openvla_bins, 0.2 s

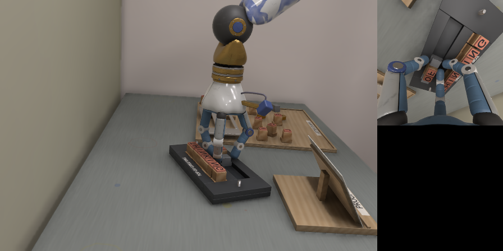R 61 56 806, -8 95 30, -94 3 -33, 25, tips 0 -34 147, 12 7 146, -12 7 147. Base. Camera 347, 6 -94 -32

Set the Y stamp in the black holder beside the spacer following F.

128 123 126 128 128 128 45 128 128 128 128 128 128 128 128 128 128 128 128
